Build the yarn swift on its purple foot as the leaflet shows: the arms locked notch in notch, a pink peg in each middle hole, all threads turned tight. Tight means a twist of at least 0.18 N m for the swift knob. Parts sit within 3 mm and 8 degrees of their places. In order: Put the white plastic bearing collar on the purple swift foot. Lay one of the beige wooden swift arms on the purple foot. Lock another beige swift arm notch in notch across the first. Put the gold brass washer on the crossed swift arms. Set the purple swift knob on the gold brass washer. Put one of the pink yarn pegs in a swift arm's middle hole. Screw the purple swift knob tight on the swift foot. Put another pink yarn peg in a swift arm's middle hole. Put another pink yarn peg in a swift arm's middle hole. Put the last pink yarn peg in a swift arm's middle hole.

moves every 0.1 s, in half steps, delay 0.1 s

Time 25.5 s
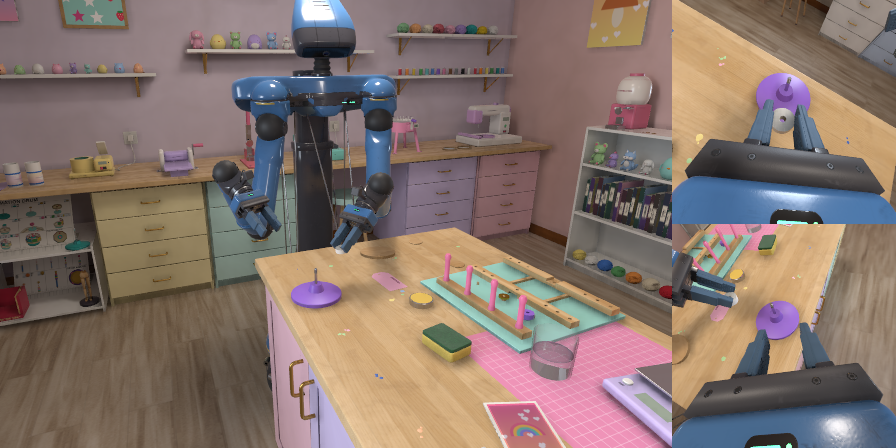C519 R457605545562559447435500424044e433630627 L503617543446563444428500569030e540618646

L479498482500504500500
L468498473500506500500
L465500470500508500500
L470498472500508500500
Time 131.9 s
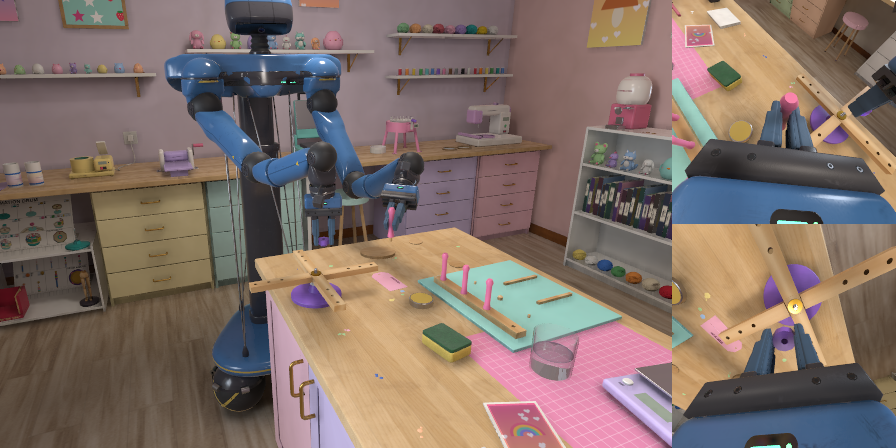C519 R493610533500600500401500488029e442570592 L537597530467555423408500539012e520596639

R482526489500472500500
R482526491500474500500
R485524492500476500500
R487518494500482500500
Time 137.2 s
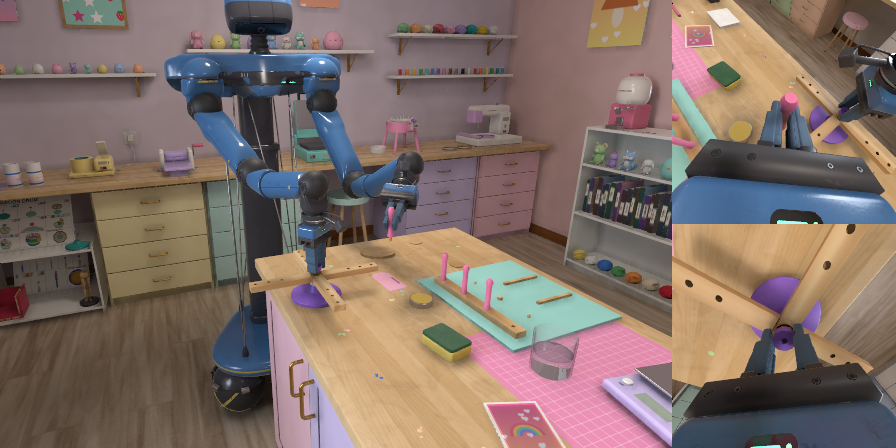C519 R488627529500600500442500418029e438574591 L537597530467555423408500539012e519596639

hold
R502502499
hold
R502502499500500500512
hold
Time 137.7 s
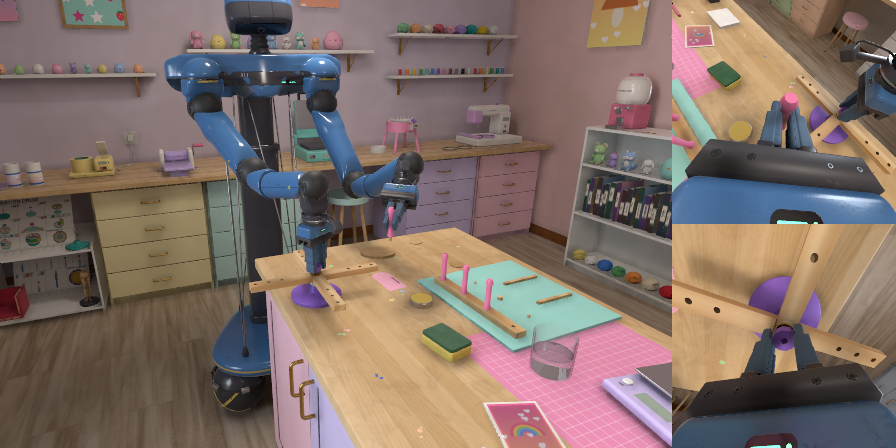C519 R488627529500600500438500422029e438574591 L537597530467555423408500539012e519596639

hold
hold
hold
hold
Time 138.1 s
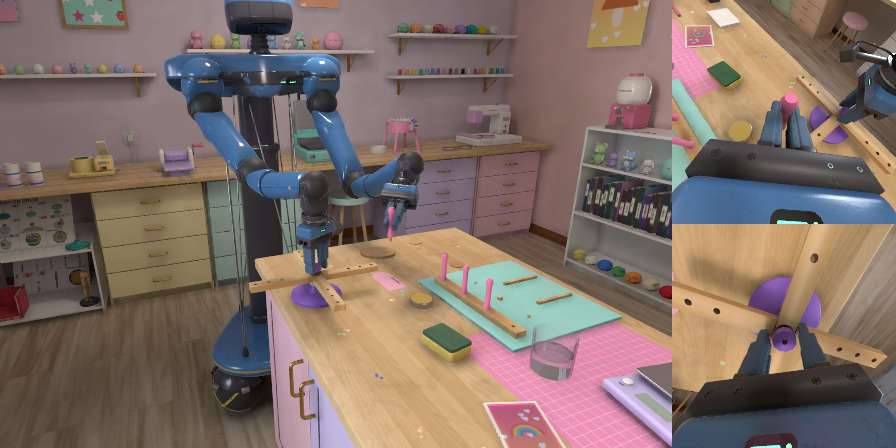C519 R488628529500600500438500422041e438574591 L537597530467555423408500539012e520596639

R498498501500492500500
R498498501500464500500
R498498501500434500500
R500498500500408500500
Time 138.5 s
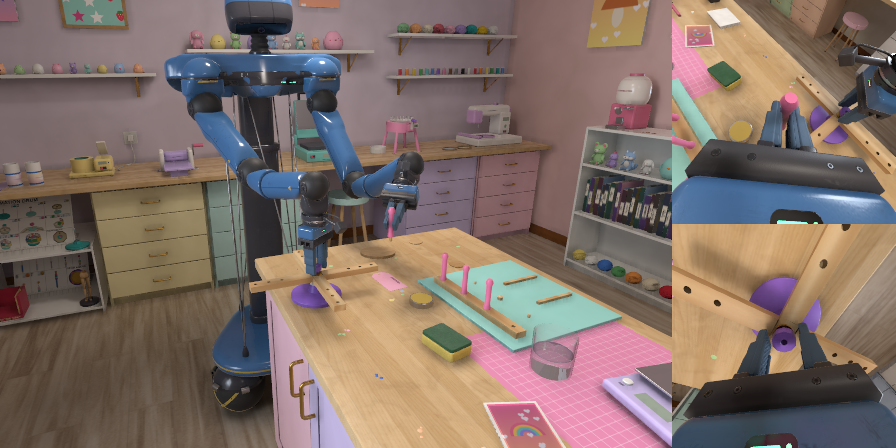C519 R488627529500600500454500411041e438574591 L537597530467555423408500539012e520596639

R500500500500392500500
R501500502500386500500
R499500503500386500500
R498498501500386500500
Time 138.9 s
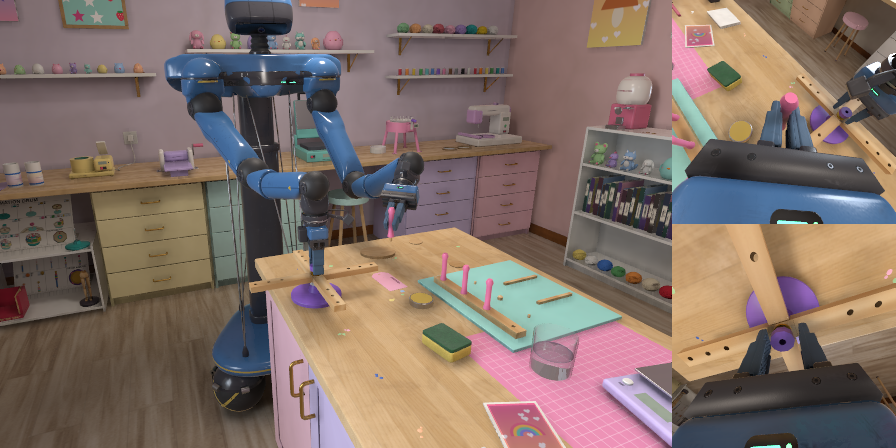C519 R488628529500600500544500410041e438575591 L537597530467555423408500539012e520596639

R500498500500386500500
R500500500500384500500
R500500500500384500500
R498500501500386500500
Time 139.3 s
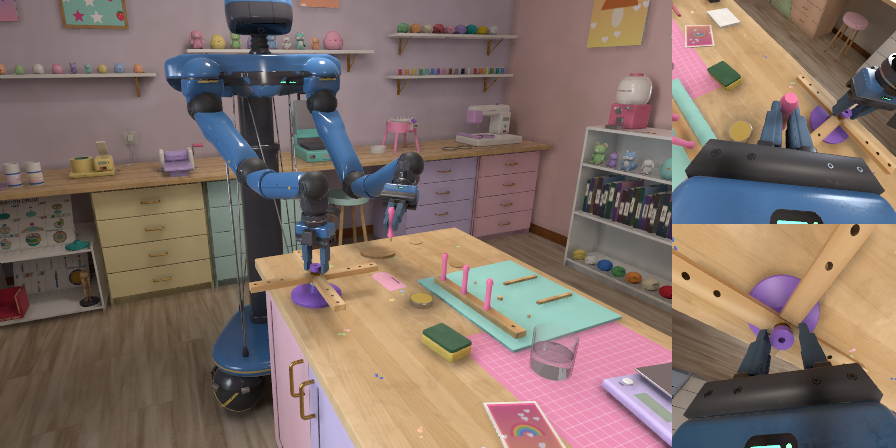C519 R488628529500600500597500478041e438575591 L537597530467555423408500539012e520596639

R498498501500386500500
R498500501500386500500
R500500500500384500500
R500500500500384500500
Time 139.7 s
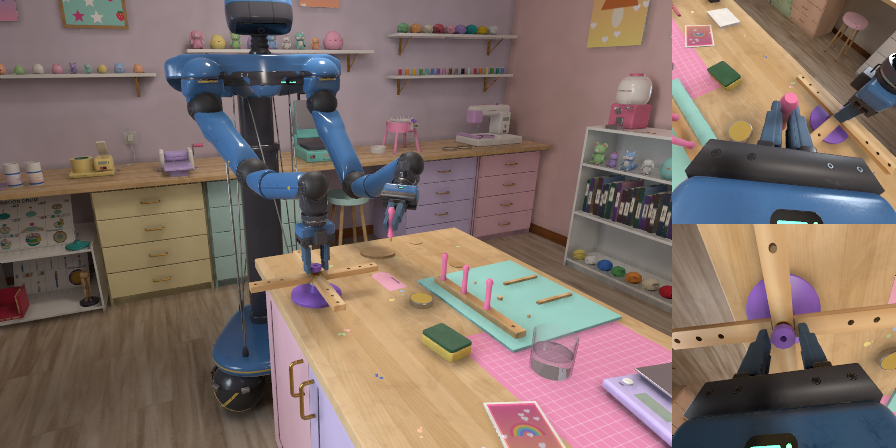C519 R488628529500600500579500562041e438575591 L537597530467555423408500539012e520596639

R500498500500386500500
R498498501500386500500
R499498503498386501500
R501500502498386501500
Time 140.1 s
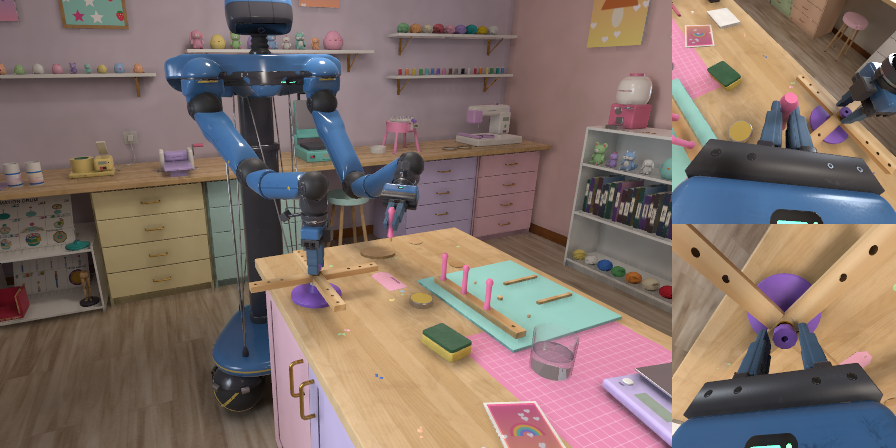C519 R488627529500600500502500600041e438575592 L537597530467555423408500539012e520596639

R500500500500386500500
R500498500500384500500
R500500500500384500500
R500500500500386500500
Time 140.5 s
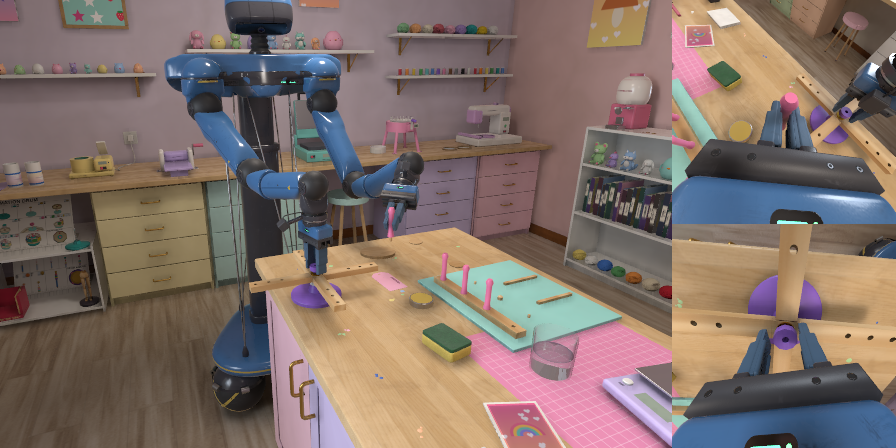C519 R488627529500600500432500573041e438575591 L537597530467555423408500539012e520596639

R498498501500388500500
R498498501500400500500
R500500500500420500460
R500500500500452500500
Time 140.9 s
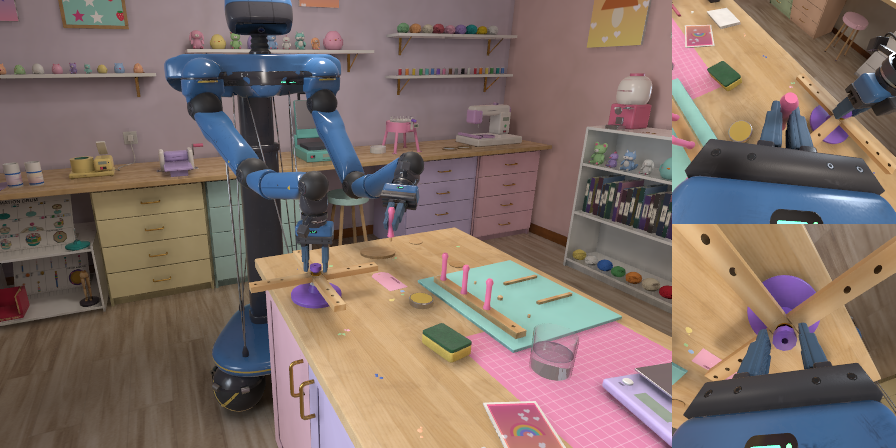C519 R488628529500600500400500495041e438574591 L537597530467555423408500539012e520596639

hold
hold
hold
hold
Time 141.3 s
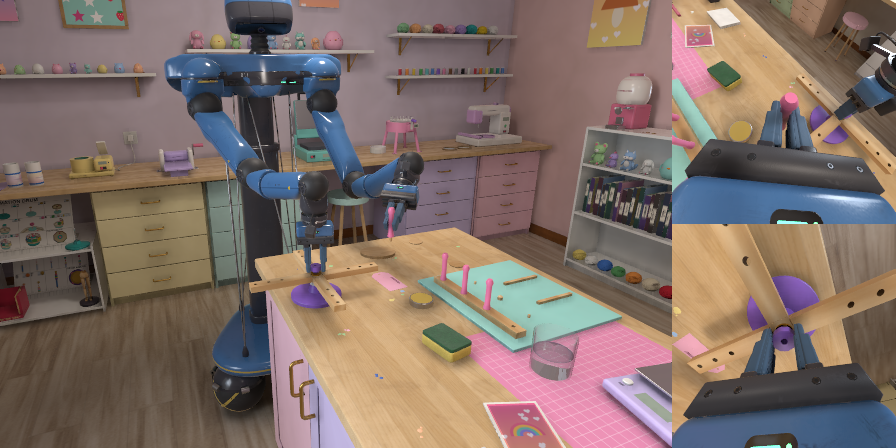C519 R488628529500600500401500488029e438574591 L537597530467555423408500539012e520596639

R501498502500506500500
R501498502500534500500
R501498502500568500500
R501498502500594500500
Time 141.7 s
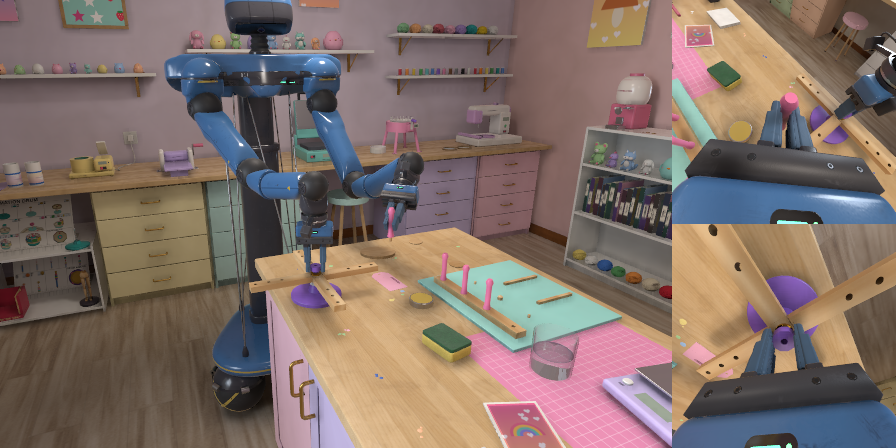C519 R487628529500600500400500507029e438574591 L537597530467555423408500539012e520596639

R501498502500608500500
R503498501500612500500
R503498501500614500500
R502498499500616500500
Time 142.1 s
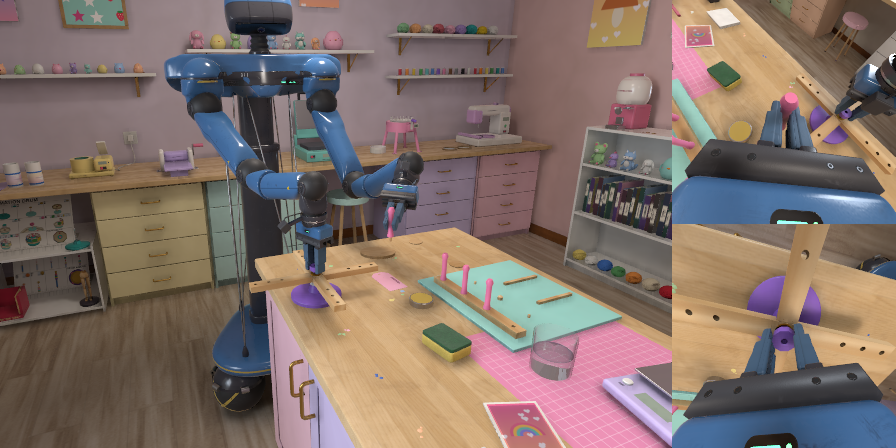C519 R487628529500600500446500584029e438575591 L537597530467555423408500539012e519596639

R504500499500616500500
R504500499500614500500
R504500499500614500500
R504500499500614500500
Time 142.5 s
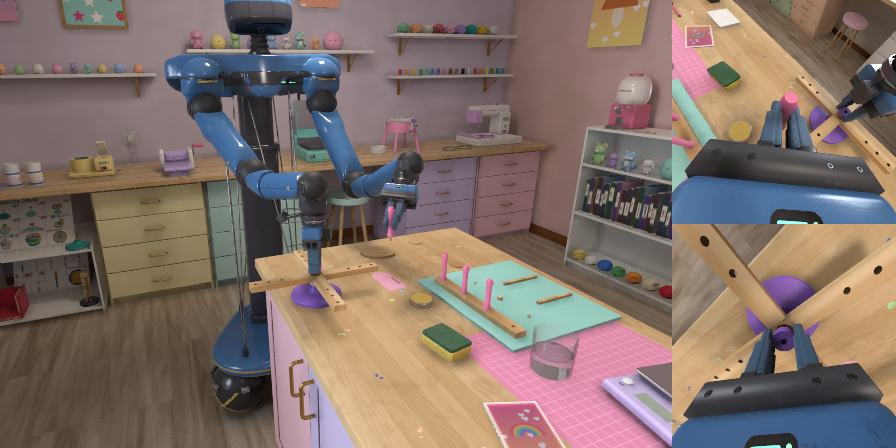C519 R487628530500600500532500595029e437575592 L537597531467555423408500539012e519596639

R503500497500616500500
R505500496500616500500
R505500496500614500500
R503500495500614500500
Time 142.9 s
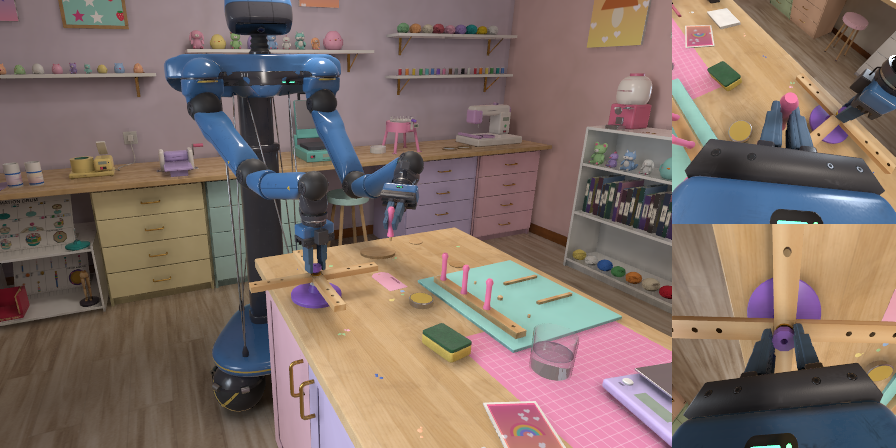C519 R487628530500600500593500536029e438575592 L537597531467555423408500539012e520596639

R503500495500616500500
R503500495500616500500
R503500495498614501500
R501500496498614501500
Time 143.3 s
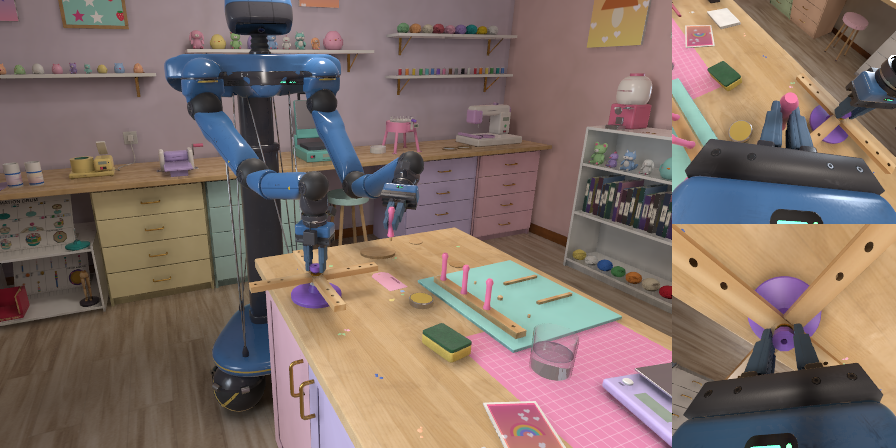C519 R488628530500600500587500450029e438575592 L537597531467555423408500539012e520596639

R500500494498616501500
R499500496498616501500
R499500496498616501500
R499500496500614500500
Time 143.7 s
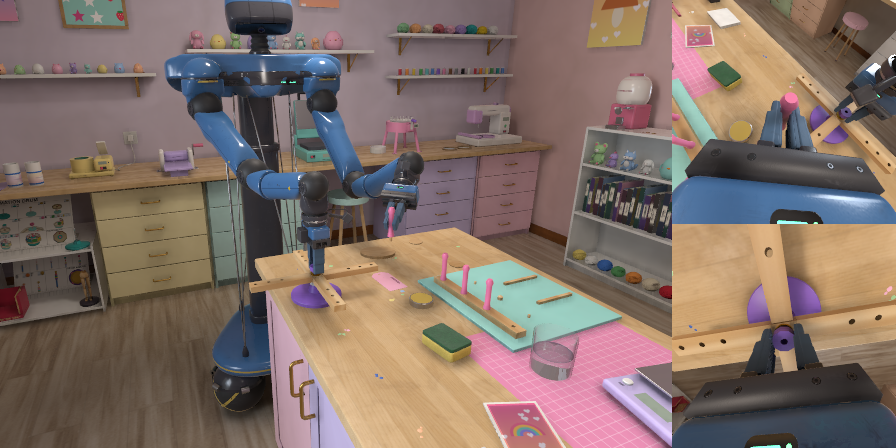C519 R488628530500600500516500401029e438575592 L537597530467555423408500539012e520596639

R499500496500612500500
R497500499500600500500
R497500499500582500500
R497500499501548502500
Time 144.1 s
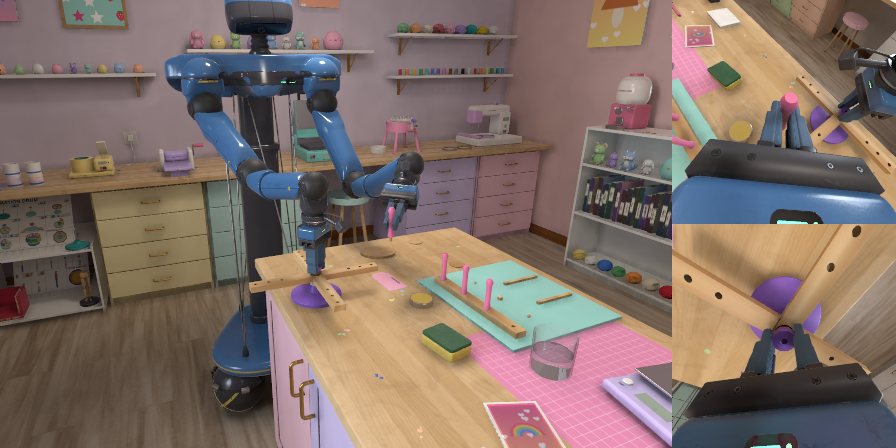C519 R488628529500600500444500417029e438575592 L537597530467555423408500539012e520596639

hold
hold
hold
R498500501500500500512
hold
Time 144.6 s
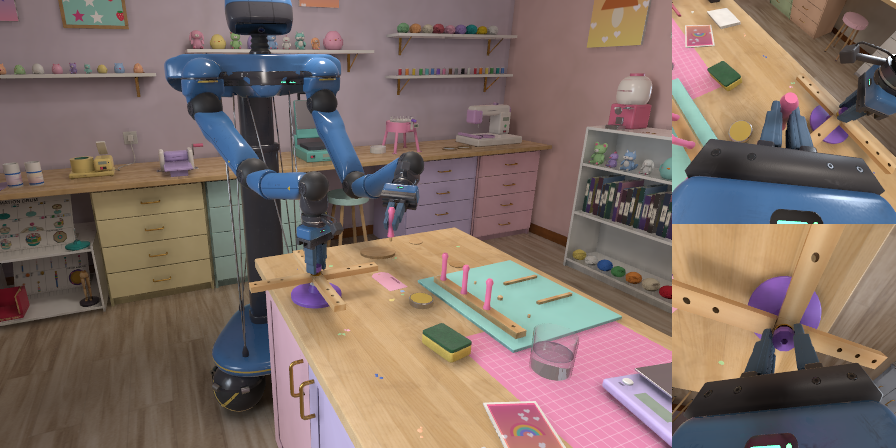C519 R488628529500600500438500421029e438575591 L537597530467555423408500539012e520596639

hold
hold
hold
R500498500
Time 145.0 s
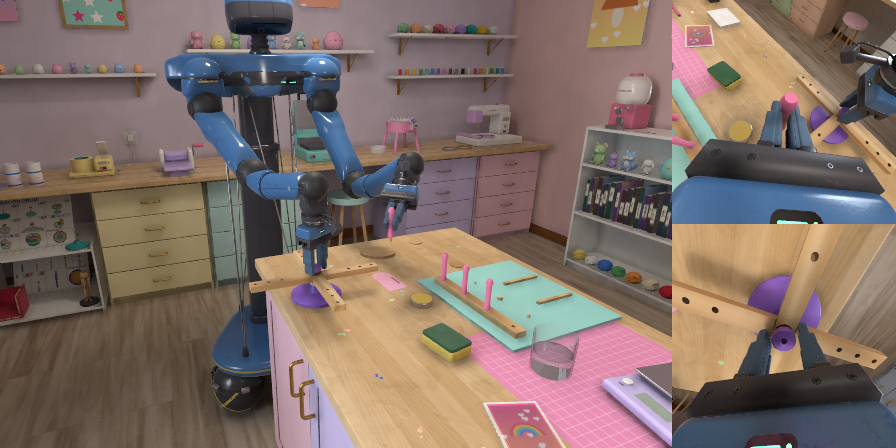C519 R488628529500600500438500421041e438575592 L537597530467555423408500539012e519596639

R500498500500482500500
R500498500500448500500
R500500500500418500500
R500500500500398500500
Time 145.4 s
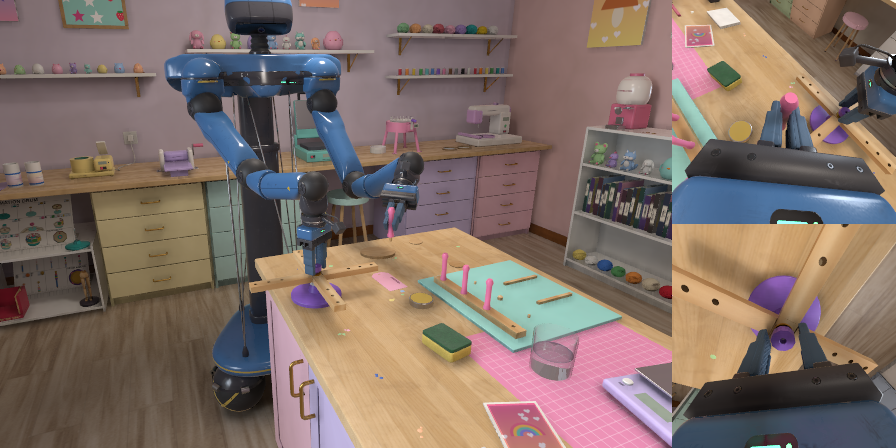C519 R488628529500600500462500408041e438575591 L537597530467555423408500539012e520596639

R501498502500390500500
R501498502500386500500
R500500500500384500500
R500500500500386500500
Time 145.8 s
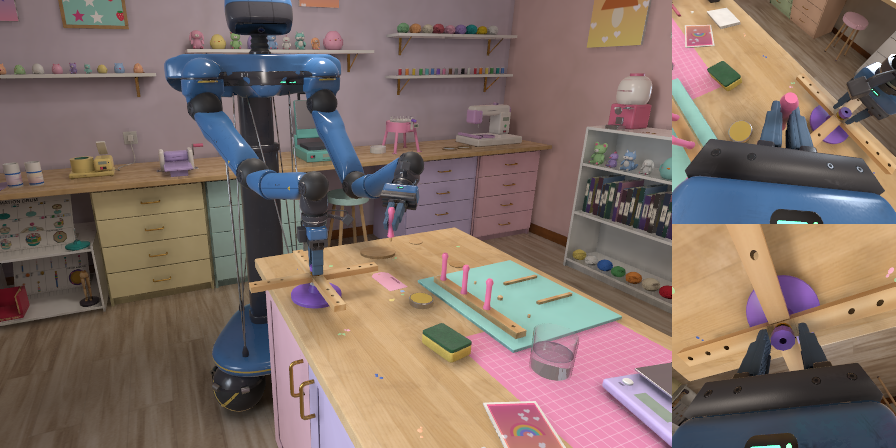C519 R488628529500600500545500410041e438575591 L537597530467555423408500539012e520596639

R500498500500386500500
R500498500500384500500
R500498500500384500500
R500500500500386500500
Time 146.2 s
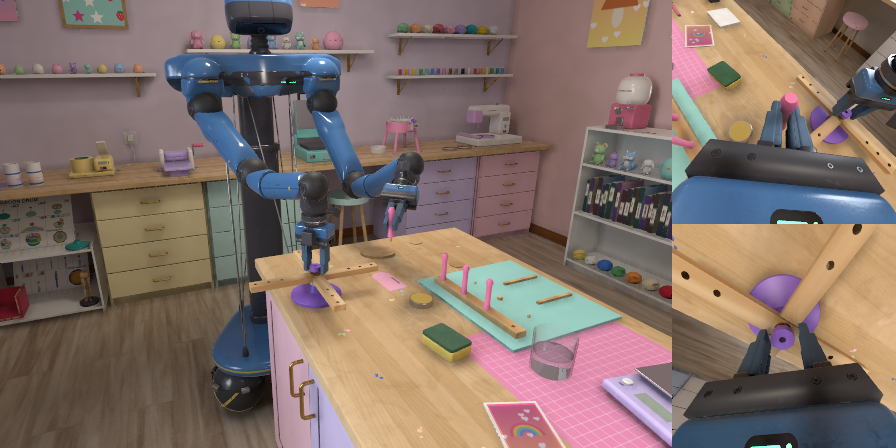C519 R488628529500600500598500478041e438575591 L537597530467555423408500539012e520596639

R500500500500386500500
R499500503500386500500
R499498503500386500500
R500498500500386500500
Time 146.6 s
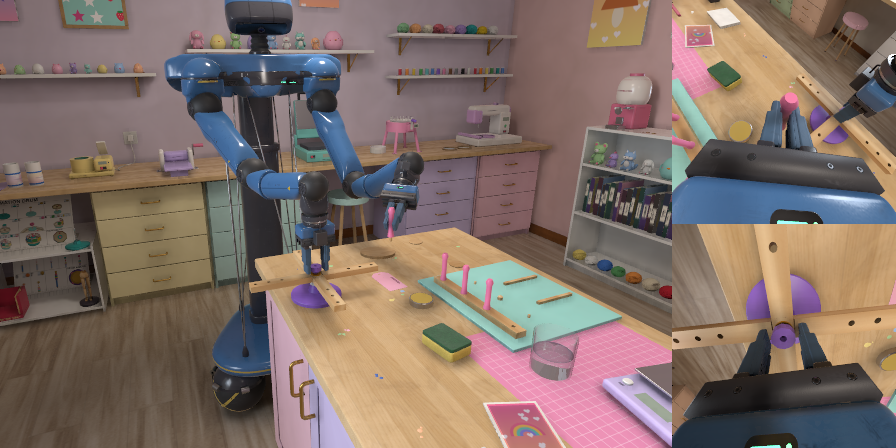C519 R488628529500600500585500552041e438575591 L537597530467555423408500539012e520596639

R500500500500386500500
R500500500500384500500
R500500500500384500500
R500498500500386500500
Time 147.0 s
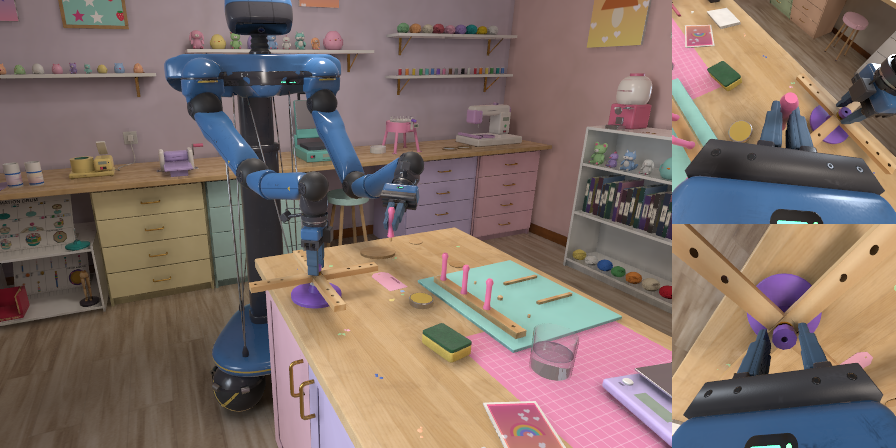C519 R488628529500600500502500600041e438574591 L537597530467555423408500539012e520596639

R500498500500386500500
R500498500500386500500
R500500500498384501500
R500500500500384500500
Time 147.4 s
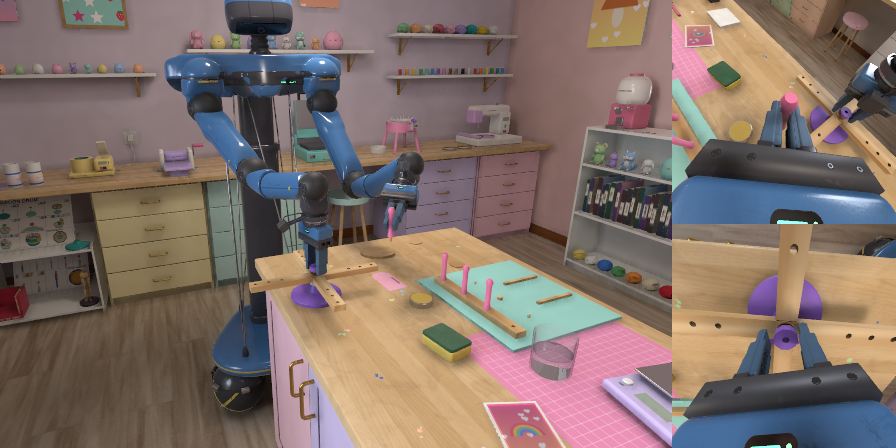C519 R488628529500600500432500573041e438574591 L537597530467555423408500539012e520596639

R501500502500394500500
R500498500500408500500
R498500501500434500460
R498498501499470498500
